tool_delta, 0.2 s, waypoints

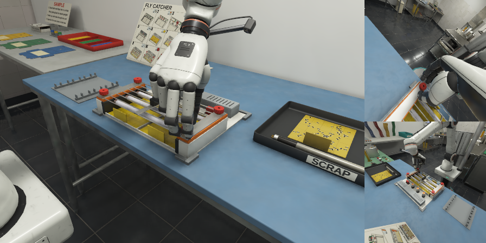R 17 293 491, -1 100 1, -37 1 -93, 35, tips 21 39 176, 34 94 178, 9 95 178, -14 57 90, -31 56 81. Base. Camera 380, 1 50 86, 100 -1 0

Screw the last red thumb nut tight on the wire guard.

R499500499498500449501t500500500i500500500m500500500r500500503l501500502 B500500500
